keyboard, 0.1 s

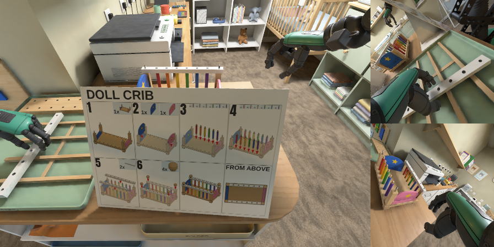R 264 259 476, -17 96 24, -54 -29 79, 34, tips 15 22 124, 24 71 125, 6 71 125, -10 40 66, -21 39 60. L -503 424 338, -1 100 2, -100 -1 -3, 42, tips 15 -18 124, 24 -75 126, 7 -76 125, -10 -40 66, -21 -39 59. Base. Head 11 34. Camera 457, -3 71 70, 100 4 0

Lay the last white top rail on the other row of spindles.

R> x1 L> x10
